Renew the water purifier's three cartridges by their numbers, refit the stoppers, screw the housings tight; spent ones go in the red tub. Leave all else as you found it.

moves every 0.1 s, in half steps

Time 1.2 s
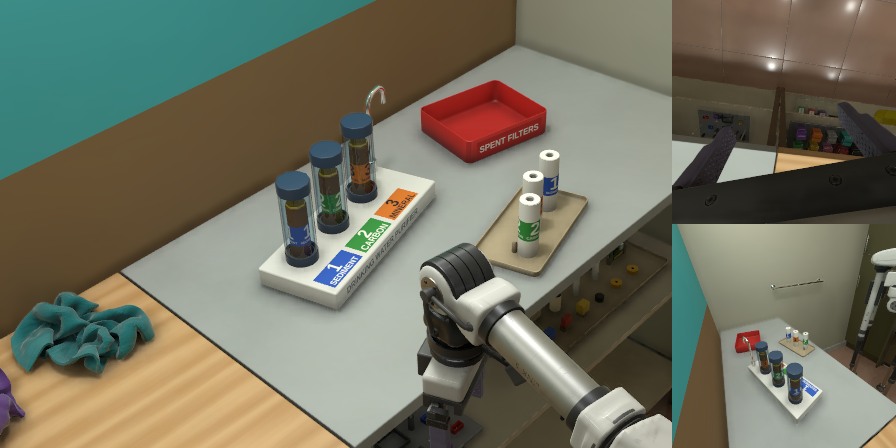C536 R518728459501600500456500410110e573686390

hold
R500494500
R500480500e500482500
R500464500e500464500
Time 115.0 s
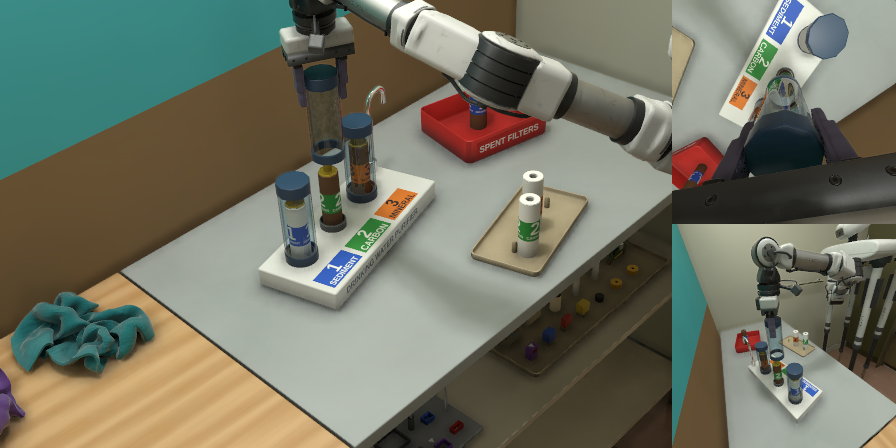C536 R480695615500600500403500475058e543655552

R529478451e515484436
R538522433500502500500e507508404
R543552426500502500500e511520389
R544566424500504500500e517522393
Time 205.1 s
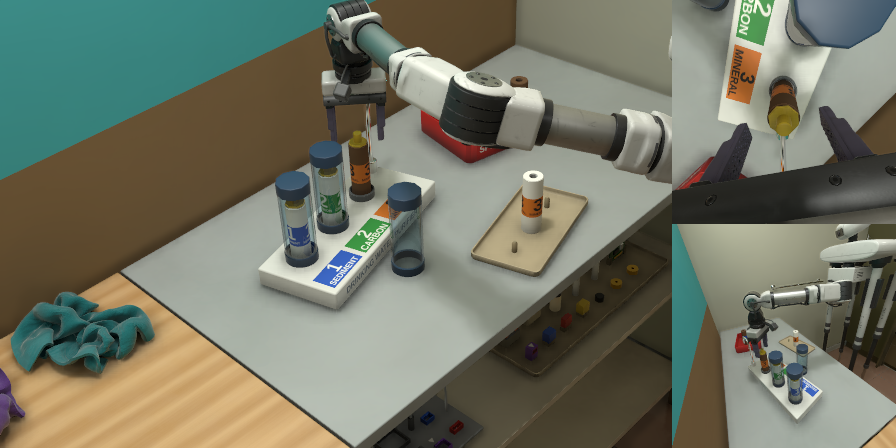C536 R493732639499600500400499502068e536673559

hold
R500500500500500500460
R500500500500500500460
R500500500500500500468
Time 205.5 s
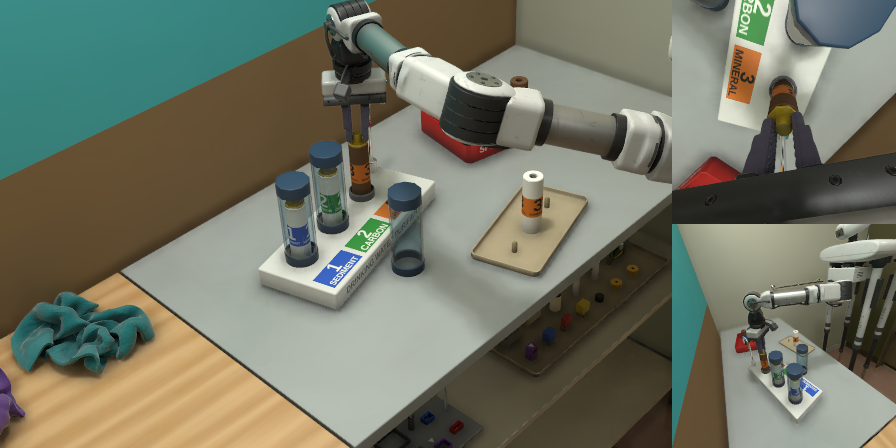C536 R493732639499600500400499502018e536673559

hold
hold
R500498500
R500486500500502500500
R500472500499504498500
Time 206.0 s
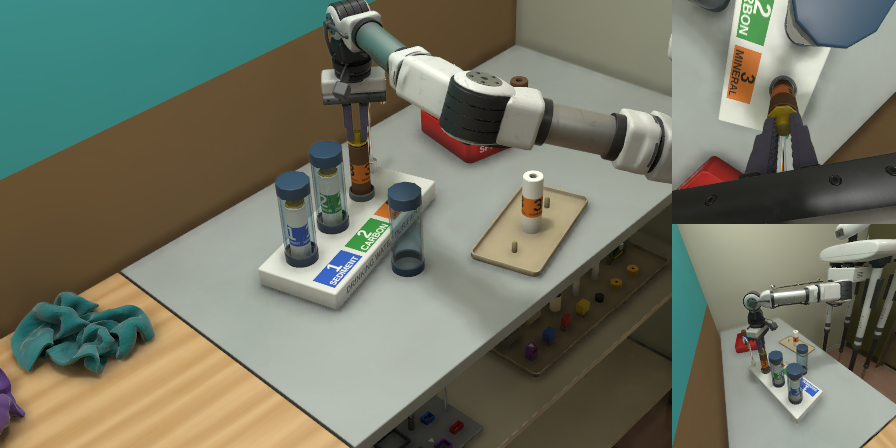C536 R493731639499600500400499502014e536673559

R504452500500508500500
R508446498500510500500
R520460492500512500500
R537484488500514500500
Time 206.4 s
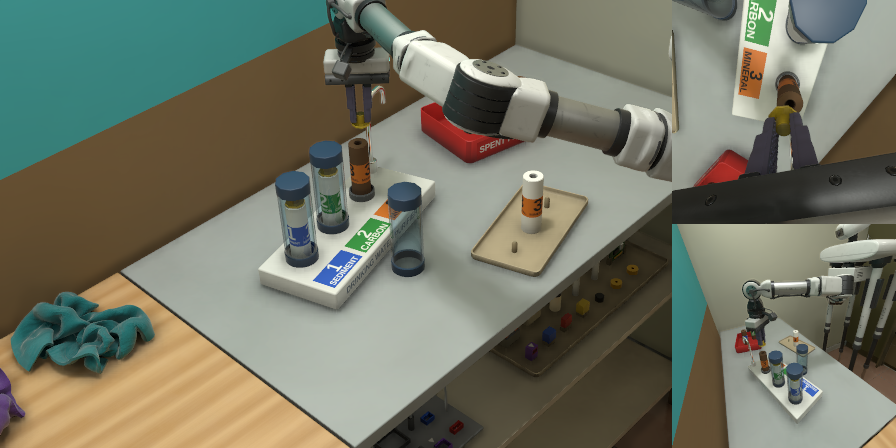C536 R496721638500600500401500510014e537668558

R557518484500516500500
R570548482499516498500
R576566481499514498500
R579570478500514500500
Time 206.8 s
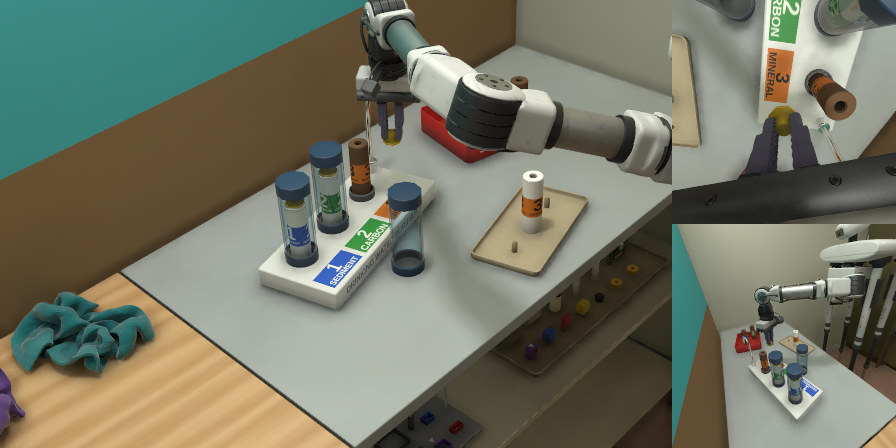C536 R508729634500600500402500520014e537669549

R580570477500514500500e497524454
R579570478502516499500
R576572481501516497500
R571576481499516498500
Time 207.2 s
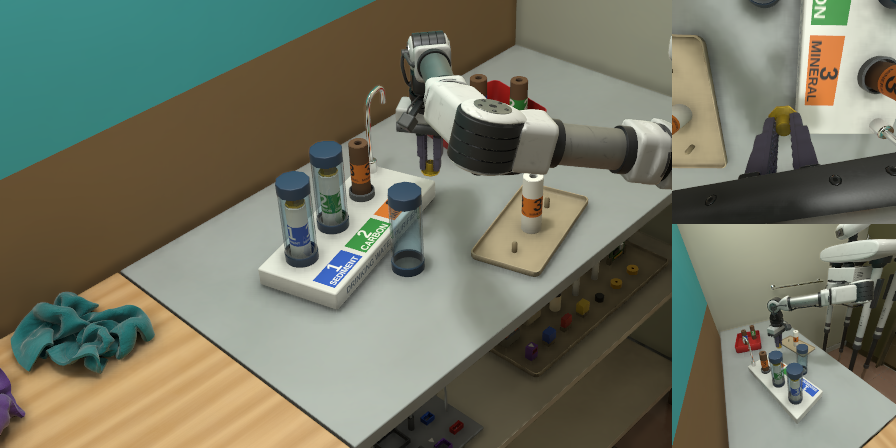C536 R527746629500600500405500532014e537674540

R557586484500516500500
R539592489500516500500
R520582494500512500500
R506564499500508500500
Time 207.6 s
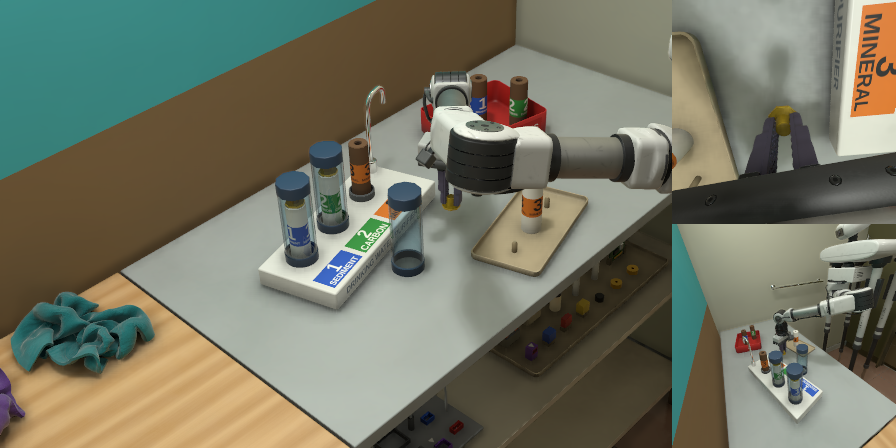C536 R534764627500600500409500542014e535681539

R502542499500506500500
R500524500500504500500
R500510500
hold
hold
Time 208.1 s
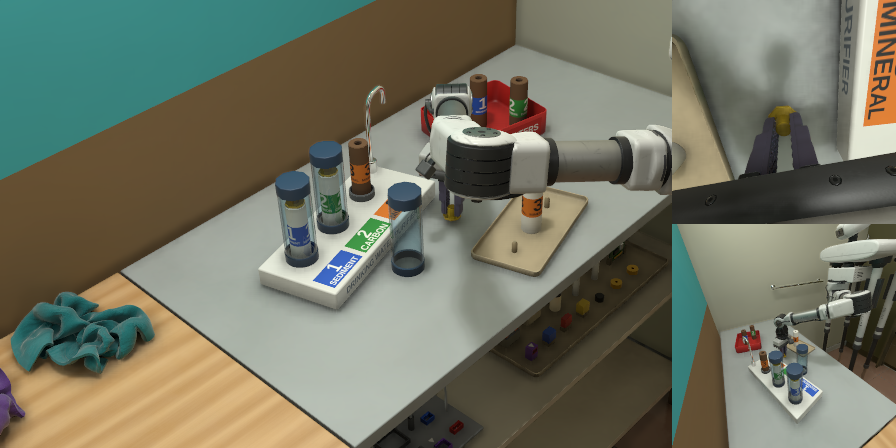C536 R535768627500600500410500544014e534684540

R500502500500500500540
hold
hold
R498500501
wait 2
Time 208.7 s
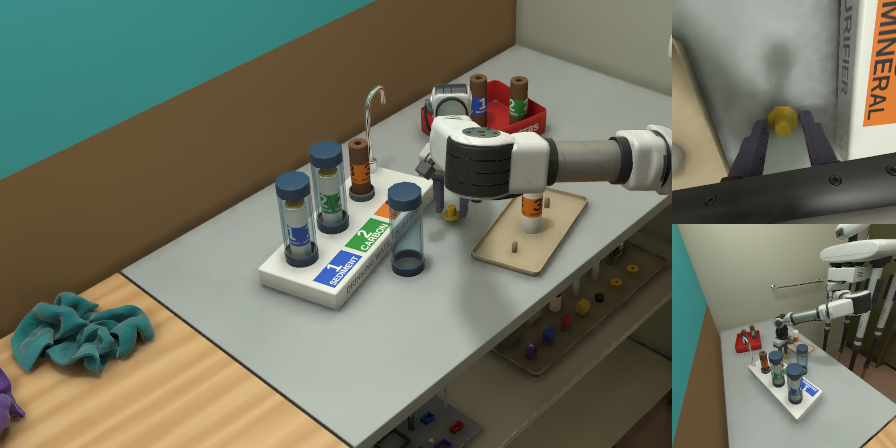C536 R534768627500600500410500544043e534684540

hold
hold
R500500500
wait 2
R500486500
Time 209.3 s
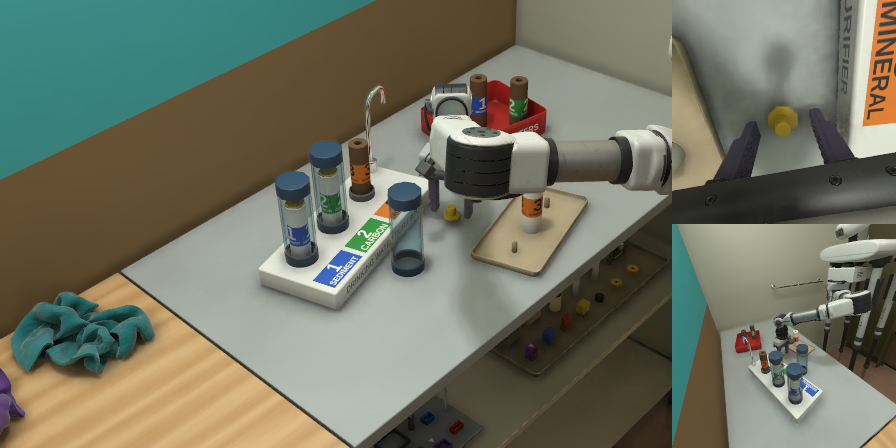C536 R534768627500600500410500544054e534684540

R497466499
R489438501
R480418506
R467408510
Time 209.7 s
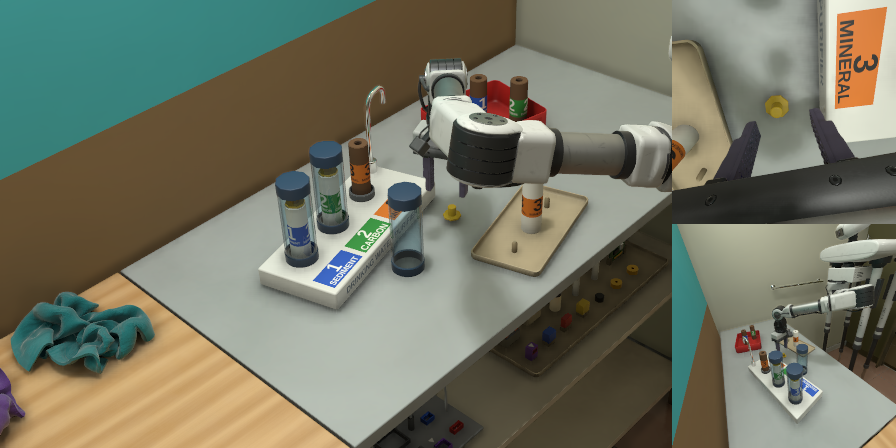C536 R531754628500600500410500544054e536678539

R451410514
R437418517e503480519
R427428519
R421434522
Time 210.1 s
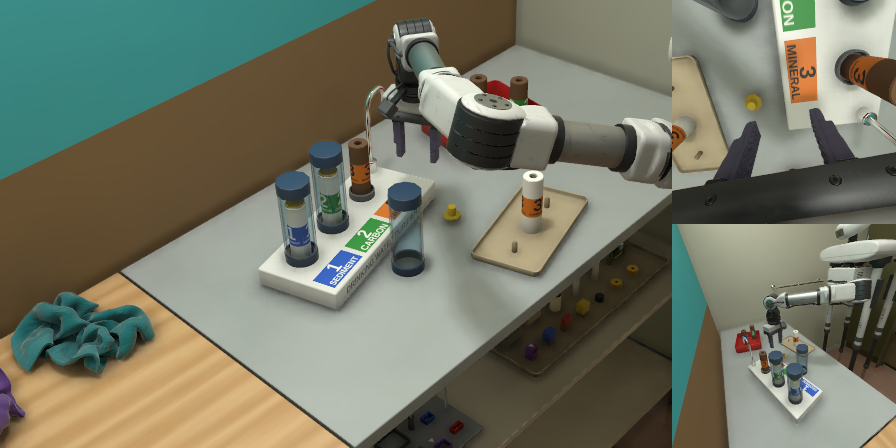C536 R518737632500600500410500544054e537673542

R420436523
R417438522
R419448521
R427476519
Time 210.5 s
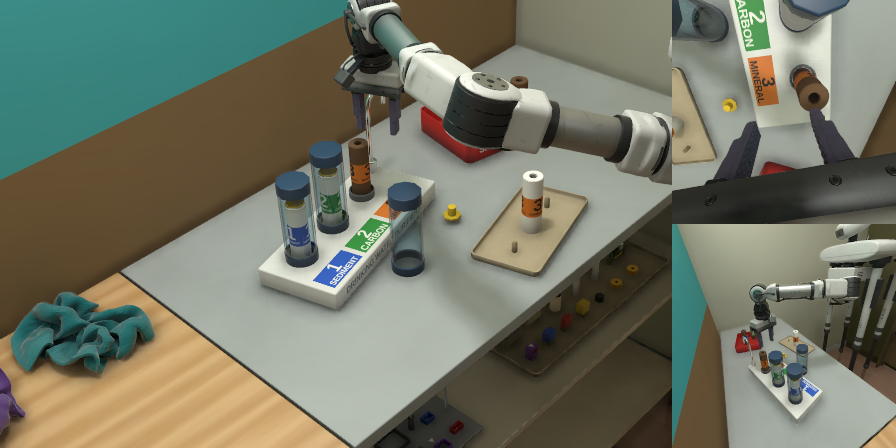C536 R500725637500600500410500544054e537670552

R440508515
R458546510
R476570506
R490568503
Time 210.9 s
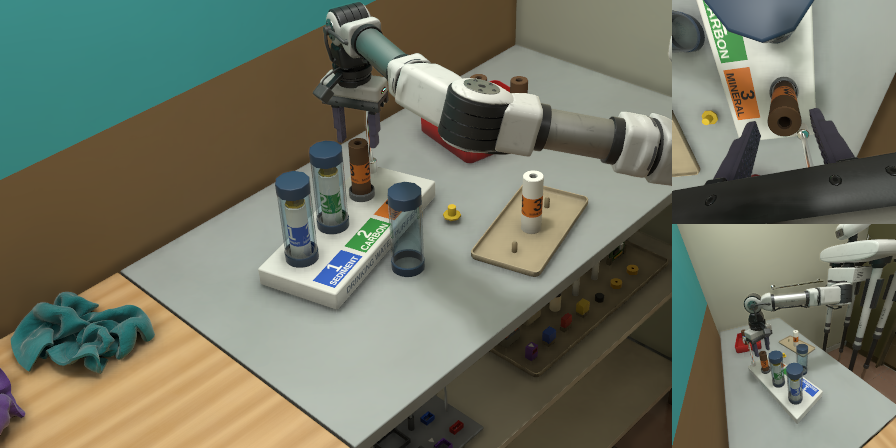C536 R493735639500600500410500544054e535676559

R498546501
R500522500
R500506500
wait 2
R500500500500500500460
R500500500500500500460
R500500500500500500460
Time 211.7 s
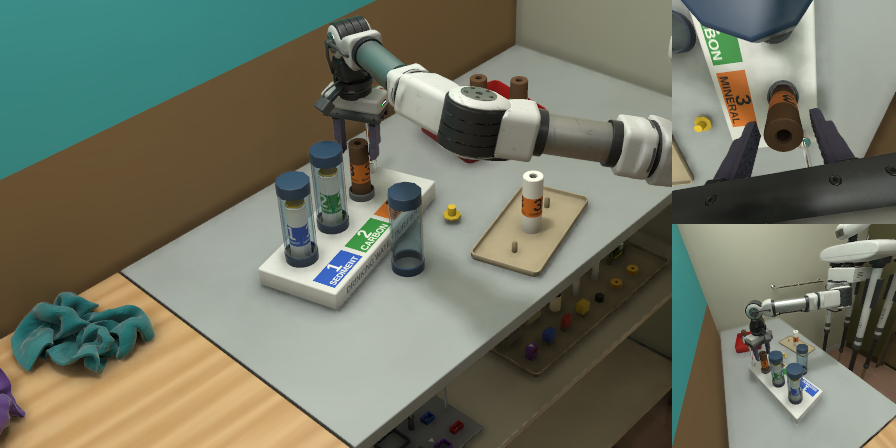C536 R493740639500600500410500544054e535678558

hold
R500500500500500500460
R500500500500500500461
R500500500500508500500
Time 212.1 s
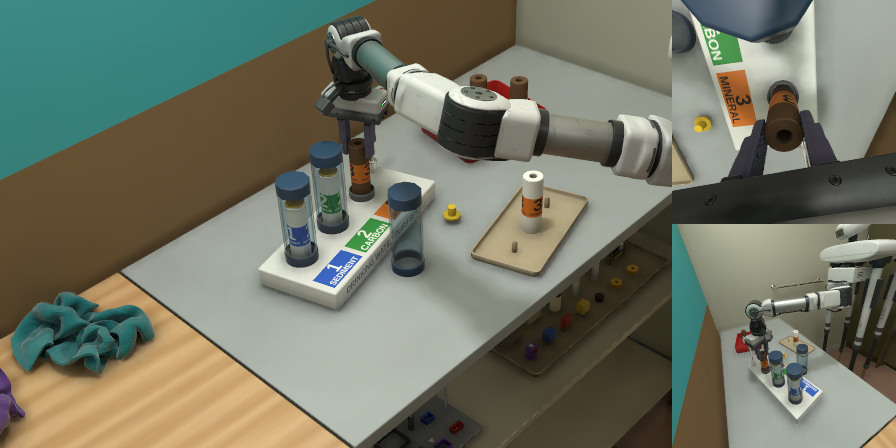C536 R493740639500600500410500544035e535678558

R500498500500546500500
R500496500500586500500
R500492500498608501500
R500492500499612503500
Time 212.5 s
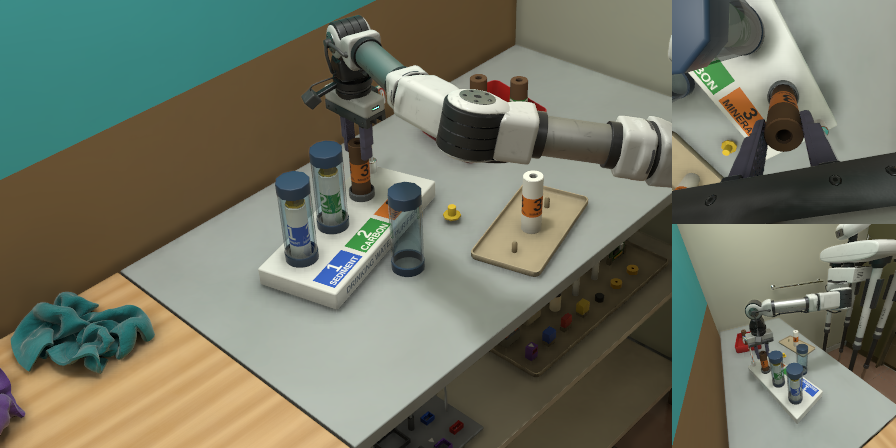C536 R493739639500600500444500583035e534680558

R500490500501614502500
R497490499501614502500
R497490499501614502500
R498490501499612503500
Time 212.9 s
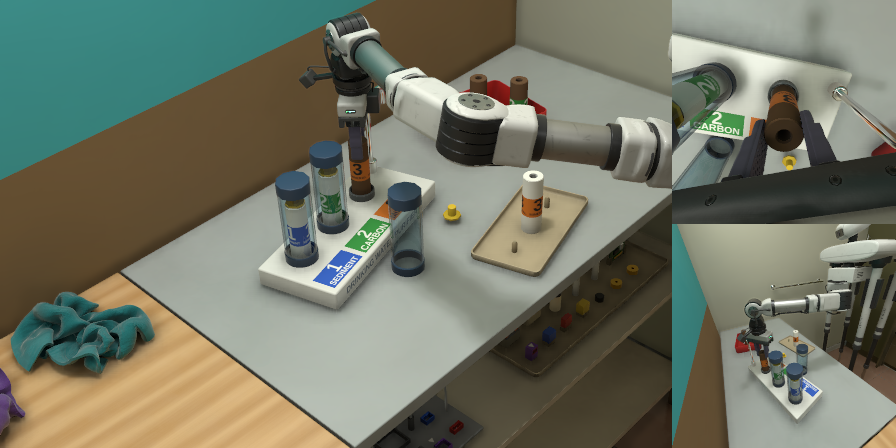C536 R493738639501600500523500597035e534681558

R500490500499612503500
R500490500501606502500
R498492501501568502500
R498494501501526502500
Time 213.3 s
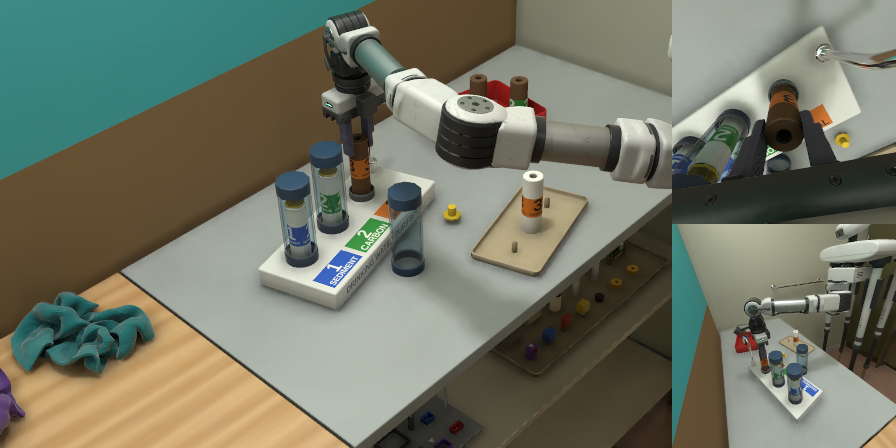C536 R493737639501600499580500560035e534682559

hold
hold
R498492501501454502500
R498490501501408502500
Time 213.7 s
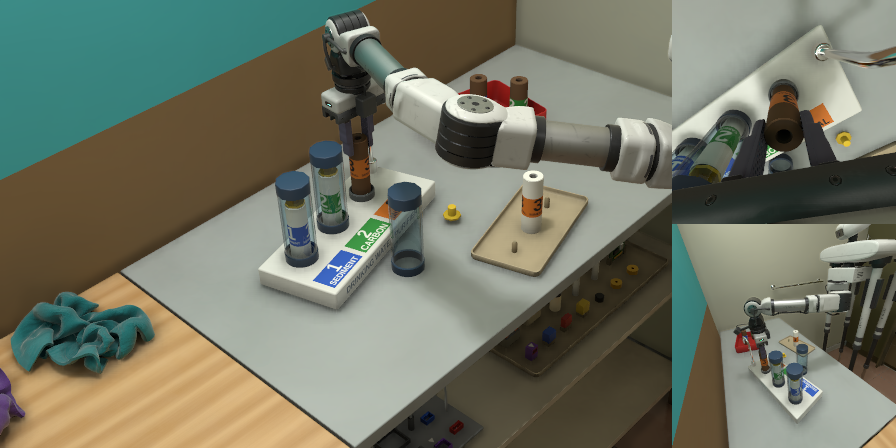C536 R493737639501600499574500567035e534682559

R500488500501388502500
R500490500501386502500
R500490500501384502500
R498488501501386502500e502490499
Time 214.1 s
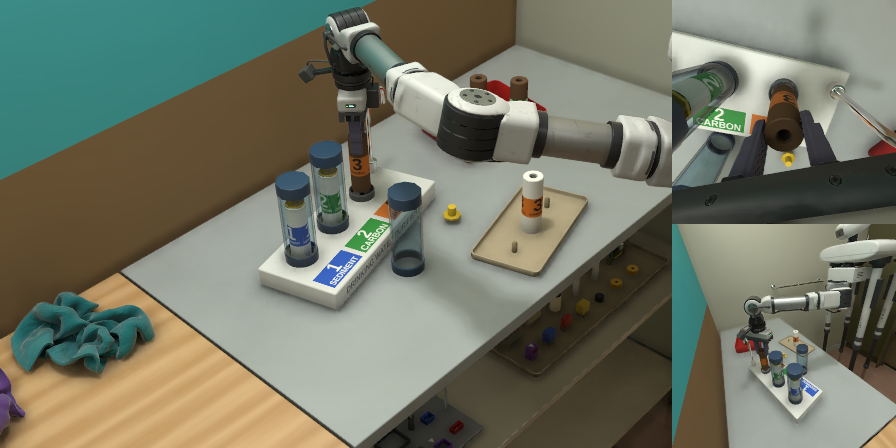C536 R493735639500600500501500600035e534679558

R498488501500386500500
R500488500500388500500
R502490499500388500500
R500488500502394499500
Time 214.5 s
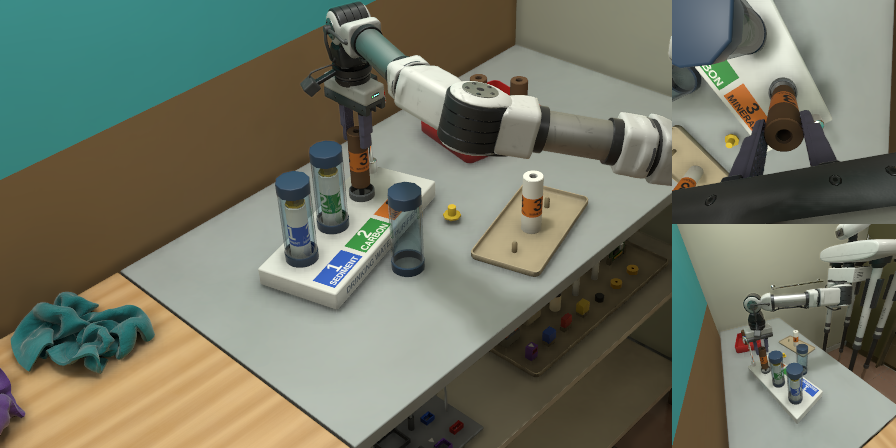C536 R493733639500600500427500569035e535676559

R500476500502432499500
R503462501
R512436510
R524422521499502498500
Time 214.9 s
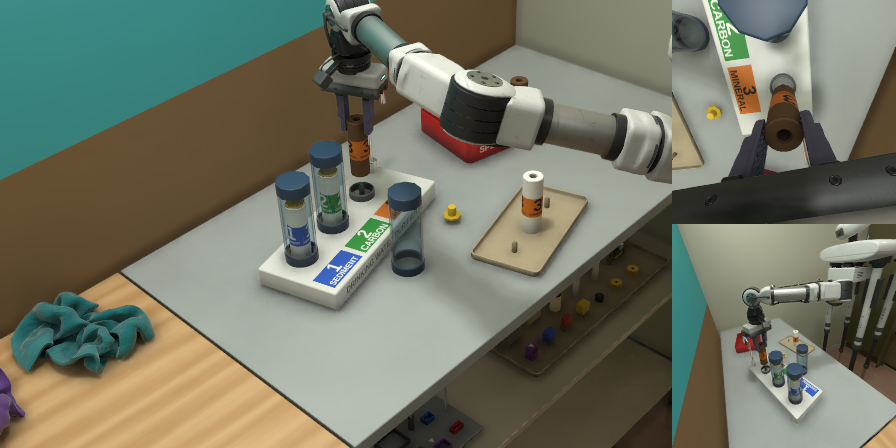C536 R493725640500600501410500544035e536672559

R547434539
R565462557500502500500
R578492568500504500500
R581512571
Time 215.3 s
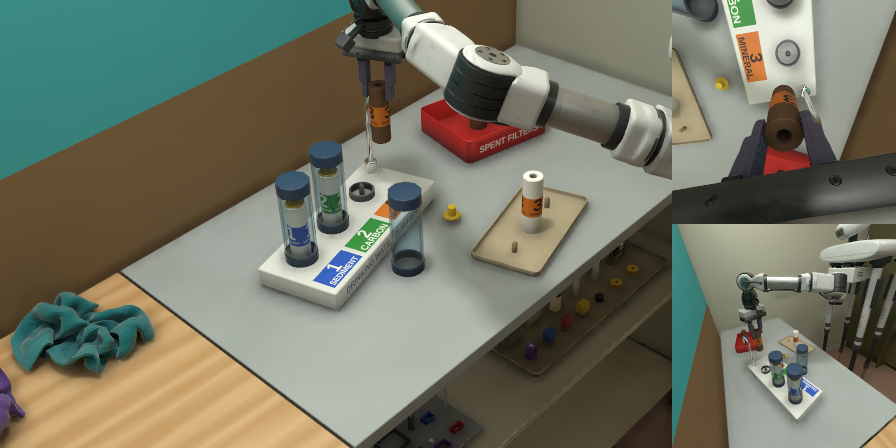C536 R506716650500600500411500546035e539666566

R582520573500502500500
R582522573
R583522574500502500500
R585522573
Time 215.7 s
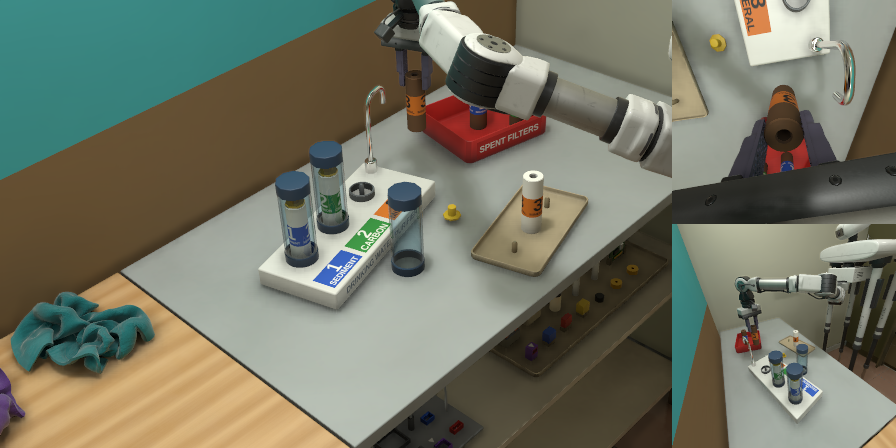C536 R524721665500600500412500547035e541667577

R585522573500502500500
R582524573
R578534570502502499500
R574546565
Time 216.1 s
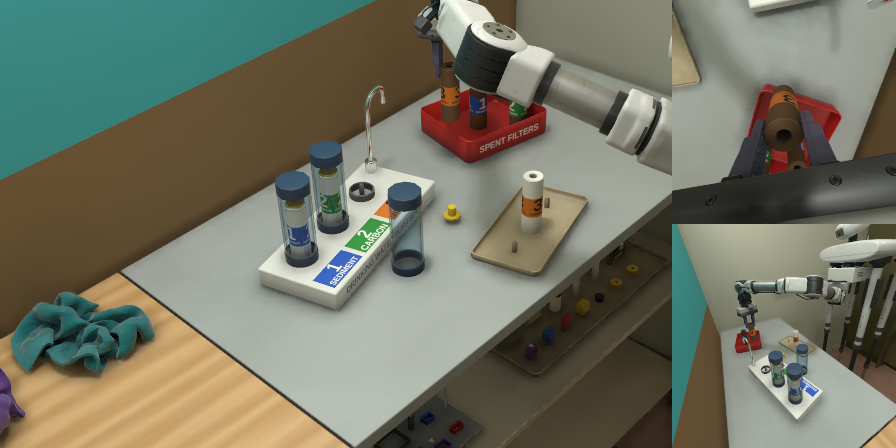C536 R539725679500600500412500548035e545669590

R559568553500502500500e512540550
R541586537
R522586520500502500500
R509570509
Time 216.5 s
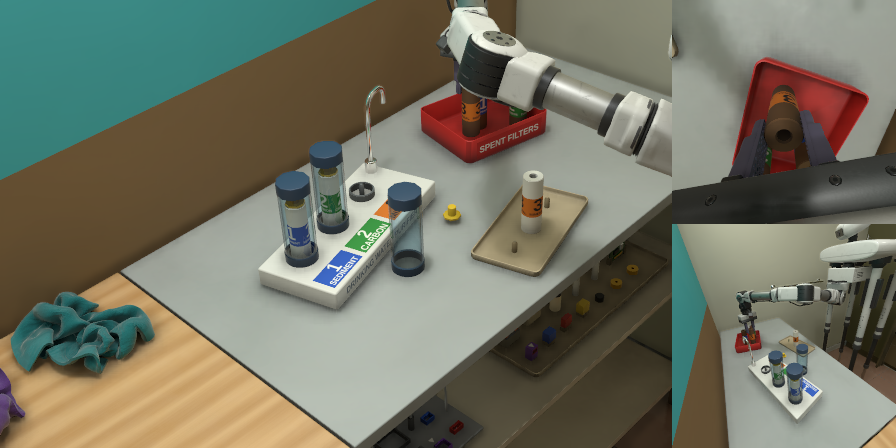C536 R551743689500600499413500549035e547678599

R503544501
R500526500
hold
R500504500
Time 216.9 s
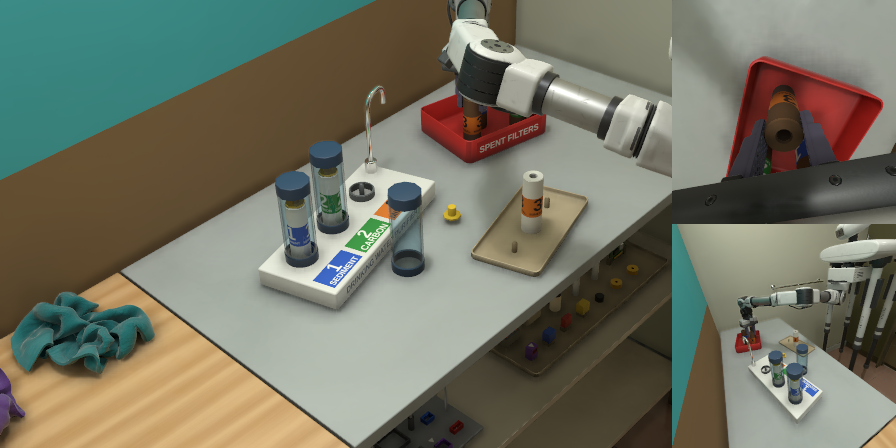C536 R551749689499600500413500549035e546681599

hold
hold
R500504500502500499519
R500502500
hold
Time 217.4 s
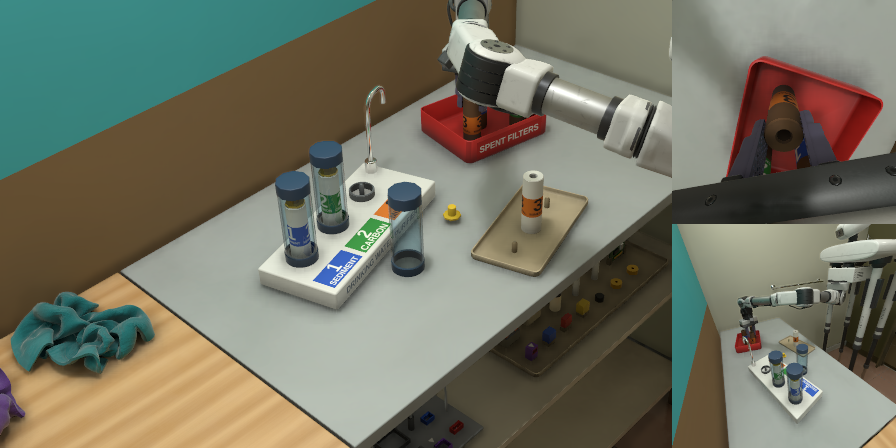C536 R551749689500600500413500549035e546681599

hold
hold
hold
hold
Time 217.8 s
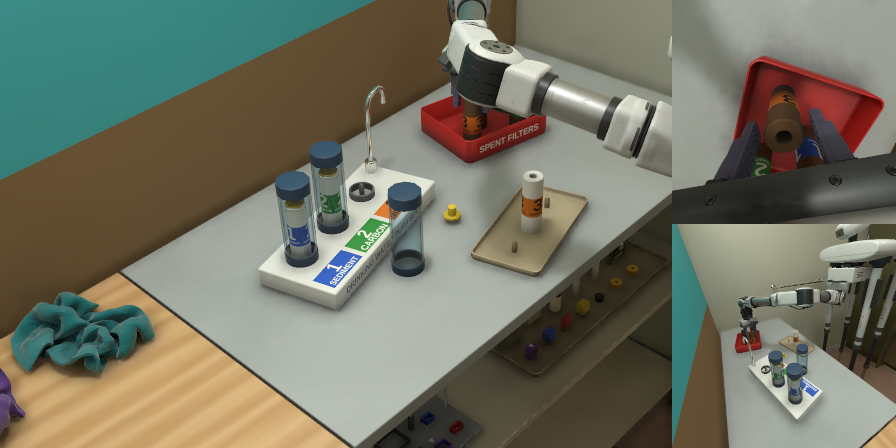C536 R551749689500600500413500549054e546681599

hold
hold
hold
R500482500500502500500
R499460498
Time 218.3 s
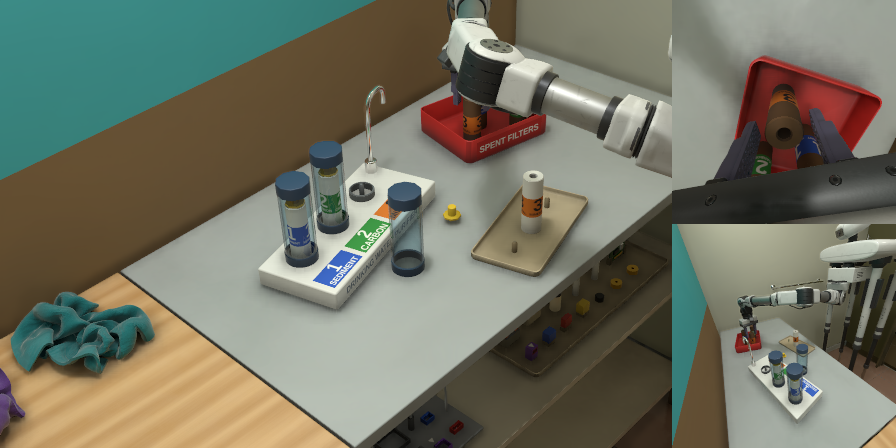C536 R551747689500600500413500550054e546680599

R501432493500504500500
R506418481500506500500
R513430455500508500500
R518458426498508501500
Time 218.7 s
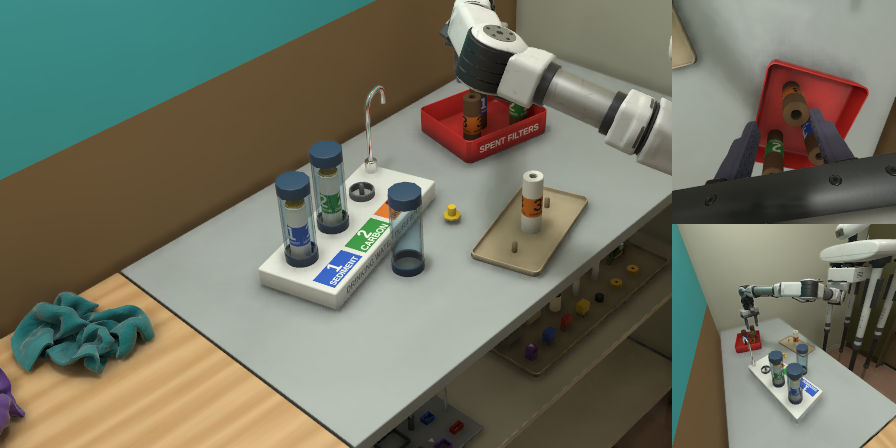C536 R553733684500600501415499553054e546672594

R523484405497508499500
R529500393499506498500
R530508388500506500500
R529508386500506500500e481490397
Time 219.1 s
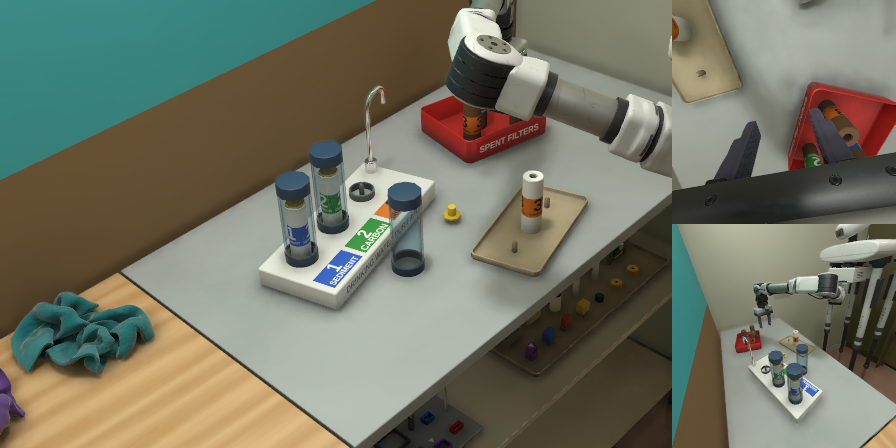C536 R559732660499600500419499558054e540666574

R529508386499506498500
R530510388499508498500
R530510388497508499500
R530510388497506499500
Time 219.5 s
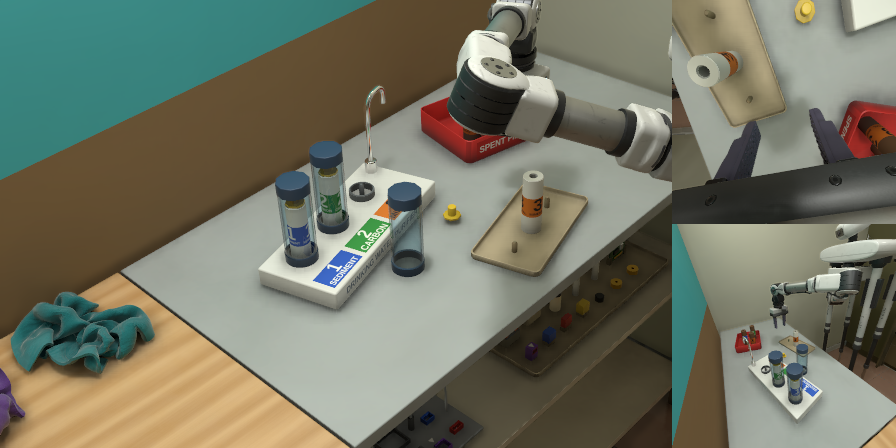C536 R564733636499600500422500562054e539665552

R529508391499506498500
R526508397500506500500e514506401
R520506420
R513506446499502498500
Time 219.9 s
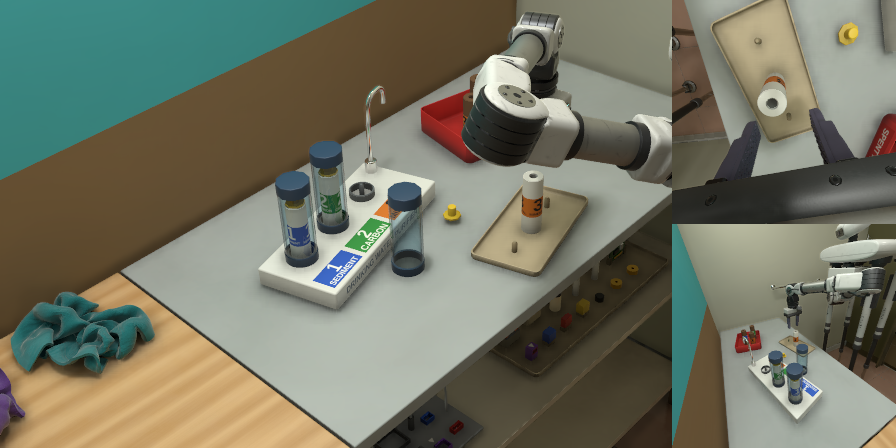C536 R569735617499600501424499565054e541665533

R507504474499502498500
hold
R500500500
hold
R500502500
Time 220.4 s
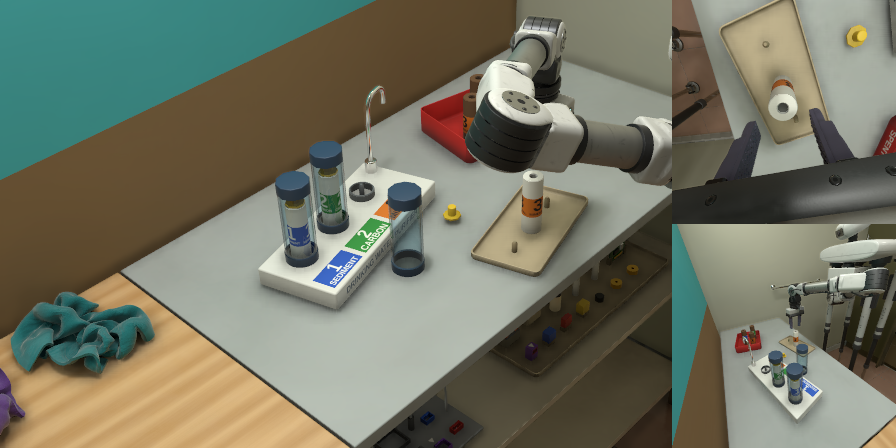C536 R570735615500600500424500565054e542665529

R499512498
R498526496
R495546496
R496558497
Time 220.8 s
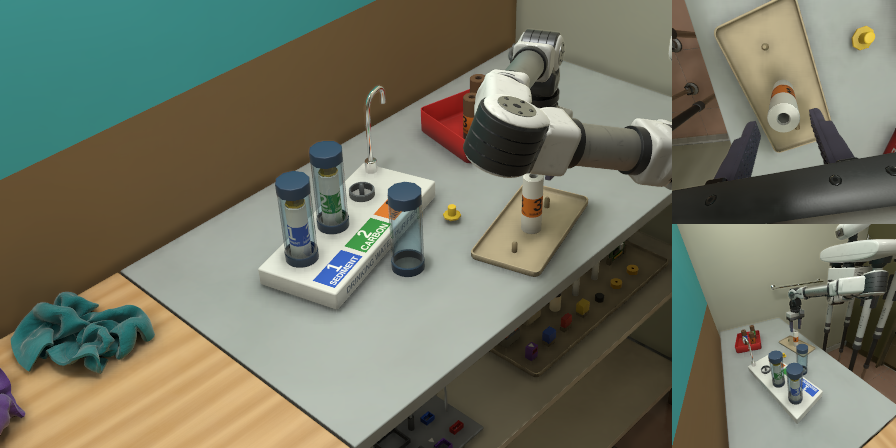C536 R569742614500600500424500565054e541667529

R499552498
R500536500
R500518500
hold
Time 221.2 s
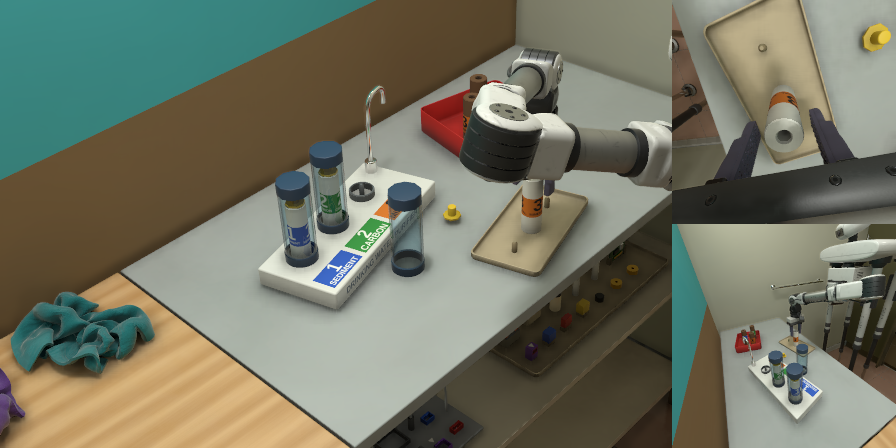C536 R569749614500600500424500565054e540670530

hold
hold
R499500498500500500460
R499500498500500500460
R500500500500500500460
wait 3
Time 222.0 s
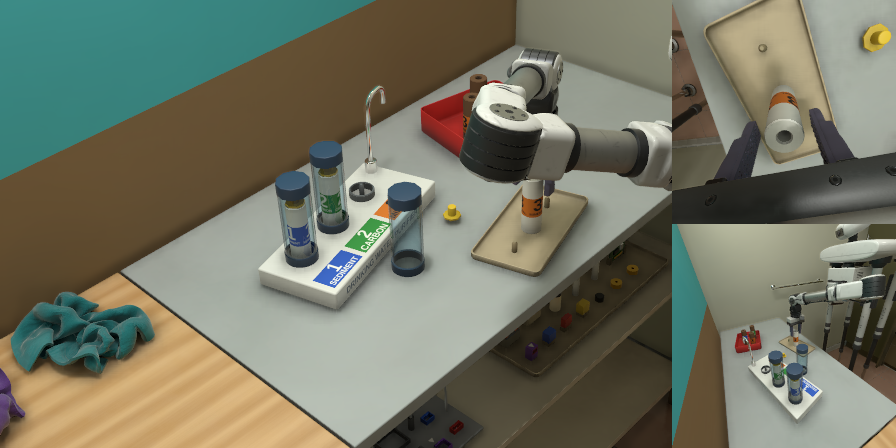C536 R569749614500600500424500565054e540670530

hold
hold
R500500500500500500460
R500500500500500500464
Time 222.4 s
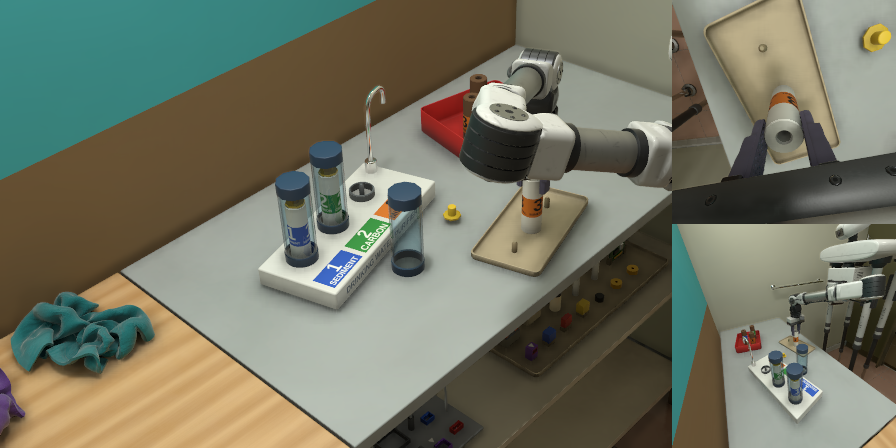C536 R569749614500600500424500565035e540670530

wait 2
R500492500
R500478500500498500500
R498456501500494500500
R496436502498490501500
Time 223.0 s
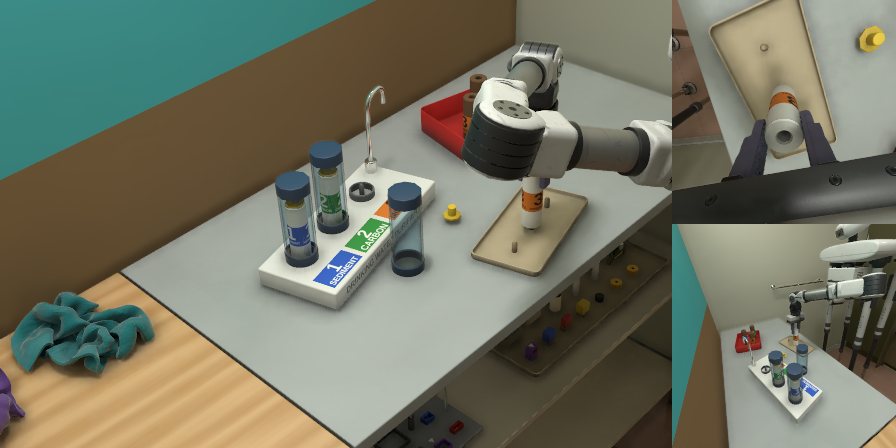C536 R569744614500600500423500564035e541668529

R482428505498488501500e512474492
R459430512500488500500
R434442520502486499500
R413462527500486500500
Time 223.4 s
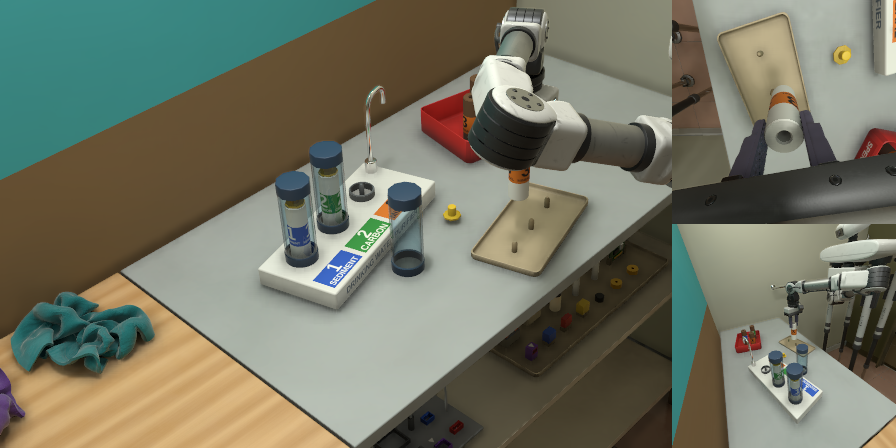C536 R561730616500600500417500556035e543663528

R401476530500486500500
R397482532500486500500
R397482532500486500500
R397482532501486502500e487510536
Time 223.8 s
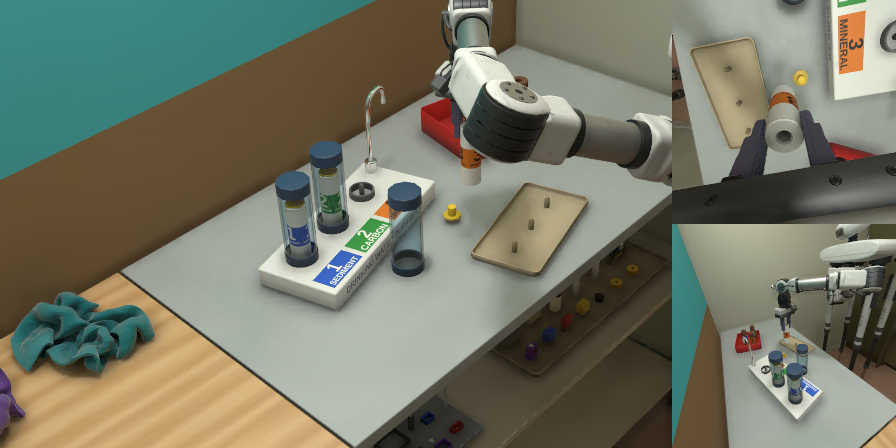C536 R542726623501600500413501549035e542663533

R397484532501486502500
R397486532501486502500
R397484532499486503500
R397482532499486503500
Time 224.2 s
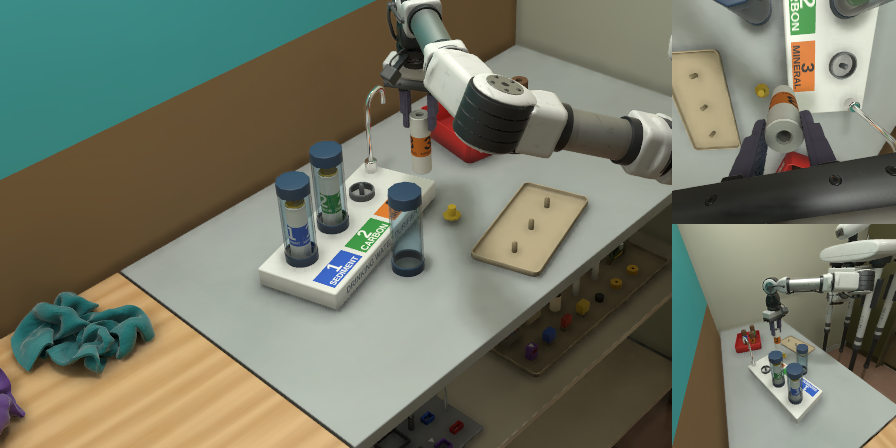C536 R518722630501600500408501538035e539665543

R399486531501486502500
R401492530501486502500
R413510527500486500500
R435536522500486500500
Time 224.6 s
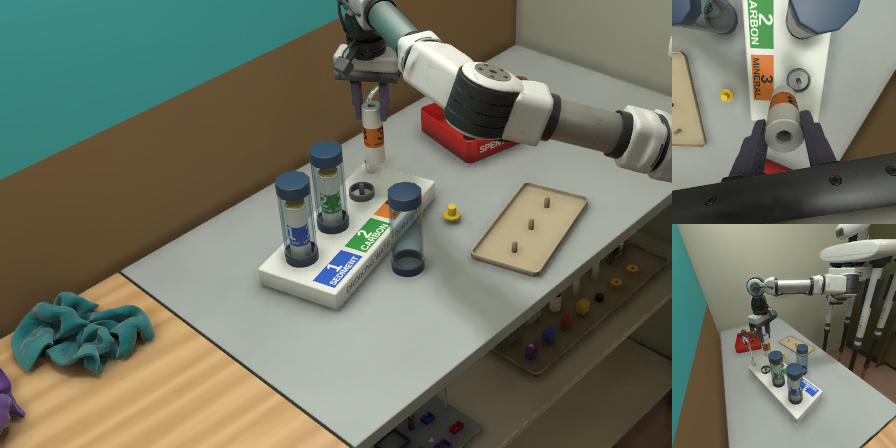C536 R498720637501600500404501528035e537668556

R460550514499488503500
R482546505499492503500
R494532501501496502500
R500514500
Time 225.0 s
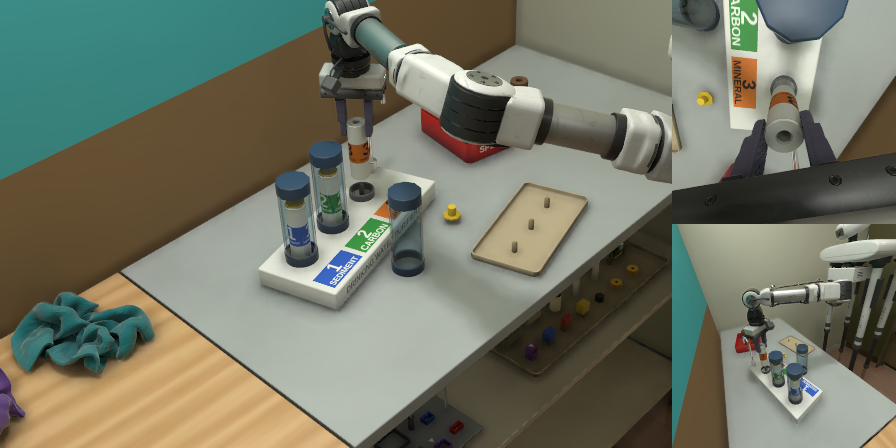C536 R493729639500600500403500522035e536673559

hold
hold
hold
R500510500
R500520500
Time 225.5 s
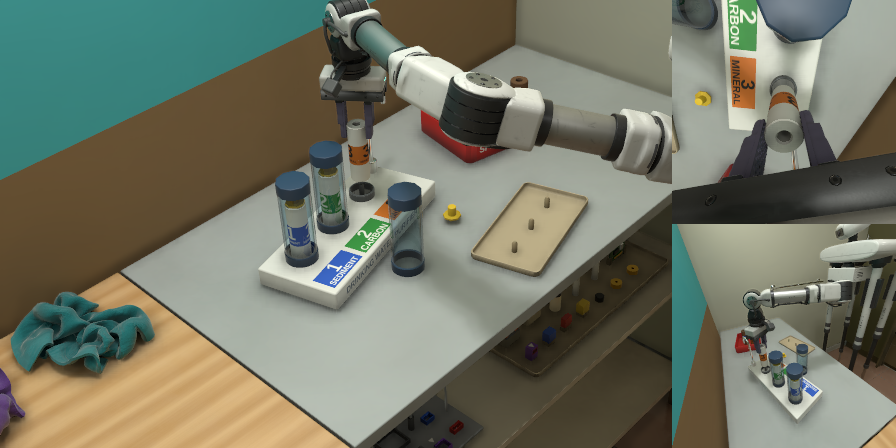C536 R493730639500600500402500522035e536674559

R500526500
R500526500
R500528500
R500528500
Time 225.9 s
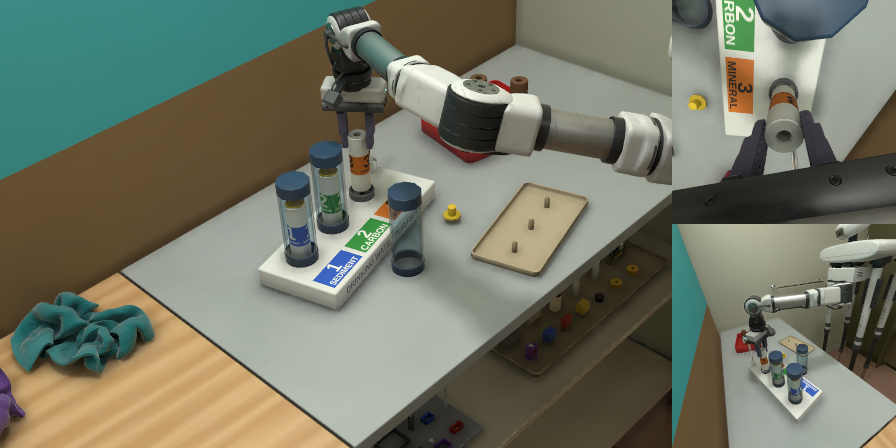C536 R493736639500600500402500522035e535676558

R500530500
R500536500
R498536501
R500532500
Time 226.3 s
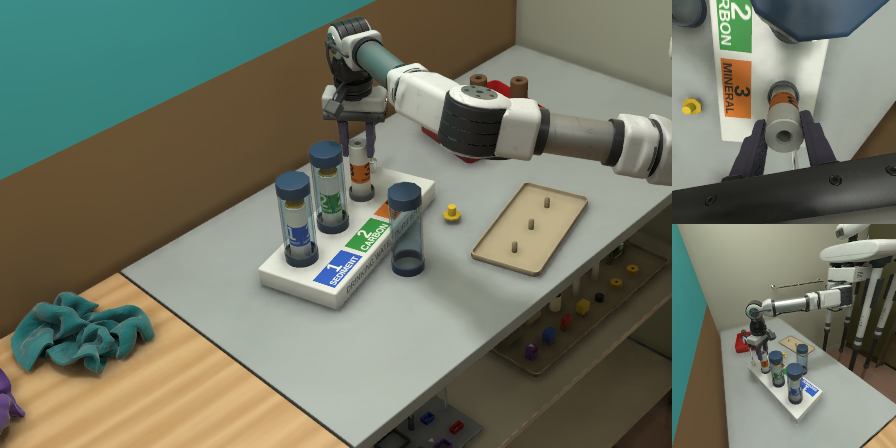C536 R493740639500600500403500522035e535678558

R500530500
hold
hold
R498522501
R500514500
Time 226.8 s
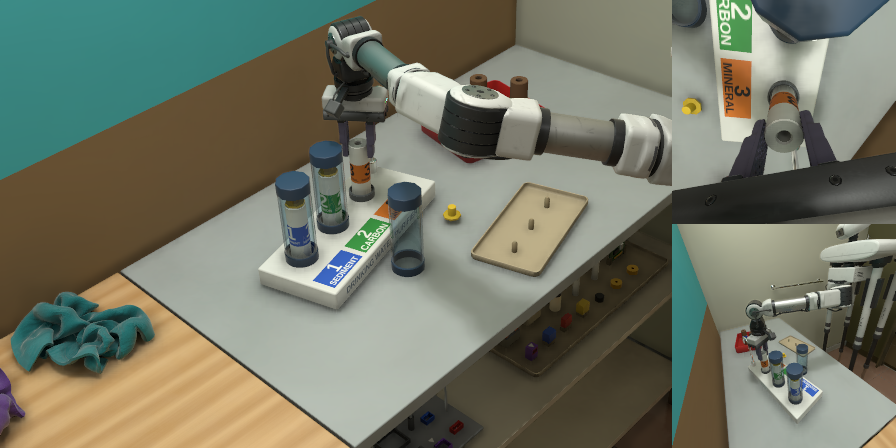C536 R493740639500600500403500522035e535678559

R500504500
R500498500
R500496500
hold
hold
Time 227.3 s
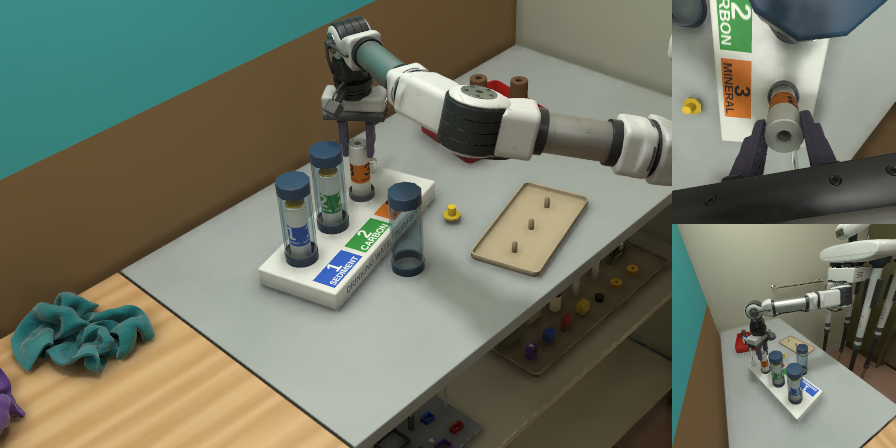C536 R493740639500600500403500522035e535678558

R500498500500500500519
R500500500
hold
hold
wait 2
